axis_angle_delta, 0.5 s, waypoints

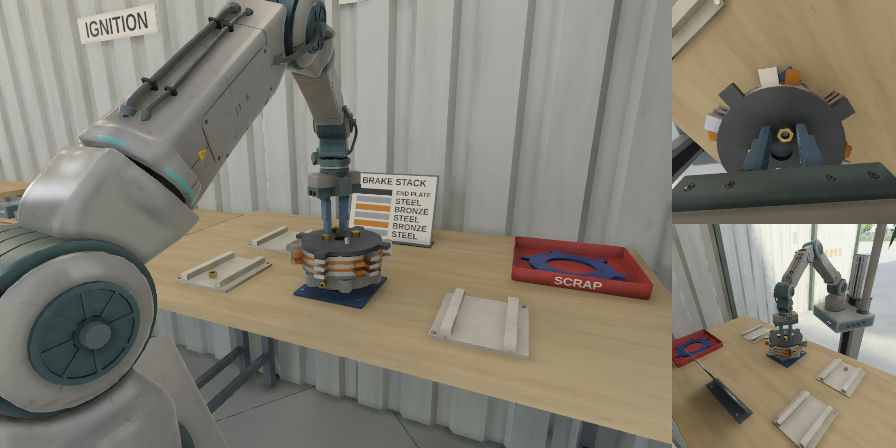R 560 364 136, 0 1 -100, 100 -4 0, 30. Base. Camera 90 -324 370, 55 79 -27, 82 -57 -2

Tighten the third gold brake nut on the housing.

position: 0.0 0.0 0.2; rotation: 0.00 -0.01 1.00 67.9
base: 0.0 0.0 0.0
